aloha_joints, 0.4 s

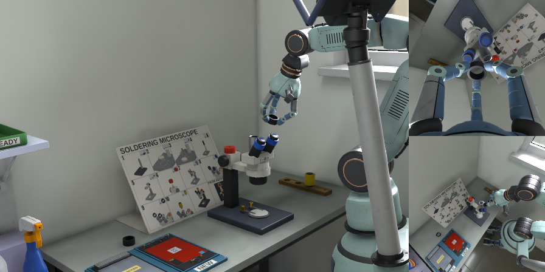R joints 17 -41 128 0 59 -8, 240 -82 347, 38 -17 -91, 91 -11 40, 32, tips 0 -23 146, 20 12 146, -22 12 146. Torso joints 195. Base. Camera -146 1405 673, 37 -90 -24, -93 -37 -4
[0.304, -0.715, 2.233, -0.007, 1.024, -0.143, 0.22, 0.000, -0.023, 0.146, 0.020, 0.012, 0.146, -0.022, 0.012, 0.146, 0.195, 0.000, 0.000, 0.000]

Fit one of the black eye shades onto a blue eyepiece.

[0.395, -0.818, 2.379, 0.038, 0.897, -0.217, 0.12, 0.000, -0.013, 0.142, 0.007, 0.004, 0.140, -0.009, 0.004, 0.140, 0.195, 0.000, 0.000, 0.000]
